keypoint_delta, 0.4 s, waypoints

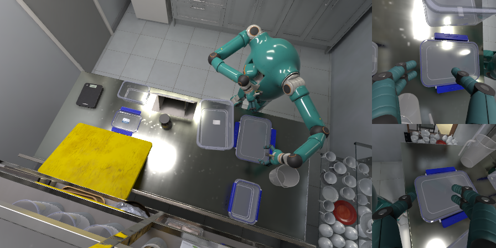R 456 1199 566, 54 68 -51, -47 -26 -84, 70, tips 0 -44 145, 12 43 147, -12 43 147. L 448 1197 240, -32 89 33, 31 -23 92, 70, tips 0 44 146, 12 -42 146, -12 -43 147. Base. Camera 2246, -3 93 35, 100 4 0

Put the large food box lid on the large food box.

R525618501502500503498498496t500500500i500500500m500500500 L483622509502499504497500496t500500500i500500500m500500500 B500500500
